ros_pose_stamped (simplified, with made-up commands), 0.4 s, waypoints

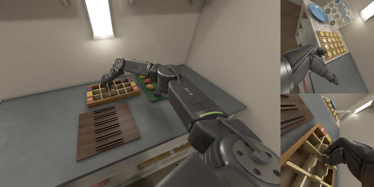R 699 -159 920, 28 1 -96, 26 96 9, 1, tips 12 31 104, 20 44 106, 5 46 105, -9 36 47, -18 35 43. L 422 606 1056, 69 -67 -25, -50 -71 50, 81, tips 13 10 103, 18 -89 104, 3 -90 105, -11 -90 102, -24 -88 86. Base. Head -33 42. Camera 124 -44 1358, 62 -40 -67, -54 -84 0
right_pose: {position: {x: 0.6992, y: -0.1593, z: 0.9198}, orientation: {x: 0.139, y: 0.980, z: 0.026, w: 0.138}}
right_gripper: {position: 0.0006}
right_thumb: {thumb_x: 0.0122, thumb_y: 0.0315, thumb_z: 0.1041}
right_index: {index_x: 0.0199, index_y: 0.0439, index_z: 0.1059}
right_middle: {middle_x: 0.0049, middle_y: 0.0455, middle_z: 0.1051}
right_ring: {ring_x: -0.0087, ring_y: 0.0358, ring_z: 0.0471}
right_little: {little_x: -0.0183, little_y: 0.0347, little_z: 0.0430}
left_pose: {position: {x: 0.4217, y: 0.6057, z: 1.0559}, orientation: {x: 0.787, y: -0.091, z: 0.483, w: 0.373}}
left_gripper: {position: 0.0806}
left_thumb: {thumb_x: 0.0127, thumb_y: 0.0103, thumb_z: 0.1033}
left_index: {index_x: 0.0177, index_y: -0.0891, index_z: 0.1042}
left_middle: {middle_x: 0.0033, middle_y: -0.0896, middle_z: 0.1052}
left_ring: {ring_x: -0.0105, ring_y: -0.0901, ring_z: 0.1021}
left_little: {little_x: -0.0237, little_y: -0.0879, little_z: 0.0857}
base: {forward: 0.0000, left: 0.0000, turn_left: 0.000}
head: {pan: -0.571, tilt: 0.731}

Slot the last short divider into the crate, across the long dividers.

right_pose: {position: {x: 0.7004, y: -0.1589, z: 0.9072}, orientation: {x: 0.139, y: 0.982, z: 0.024, w: 0.130}}
right_gripper: {position: 0.0000}
right_thumb: {thumb_x: 0.0150, thumb_y: 0.0426, thumb_z: 0.1001}
right_index: {index_x: 0.0186, index_y: 0.0377, index_z: 0.1036}
right_middle: {middle_x: 0.0046, middle_y: 0.0404, middle_z: 0.1020}
right_ring: {ring_x: -0.0090, ring_y: 0.0353, ring_z: 0.0467}
right_little: {little_x: -0.0177, little_y: 0.0339, little_z: 0.0436}
left_pose: {position: {x: 0.4217, y: 0.6057, z: 1.0560}, orientation: {x: 0.787, y: -0.091, z: 0.483, w: 0.373}}
base: {forward: 0.0000, left: -0.0001, turn_left: 0.000}
